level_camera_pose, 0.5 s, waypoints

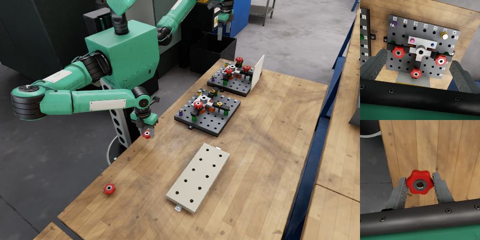R -181 758 740, 0 100 0, 91 0 -41, 44. L 230 538 1306, 0 100 0, 51 0 86, 110. Base. Camera 824, -3 67 74, 100 4 0
R455690435500600500591500459044 L558634576500600500551500586110 B500500500

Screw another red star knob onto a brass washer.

R475675453499600499600501509034 L558635576499600500551500586110
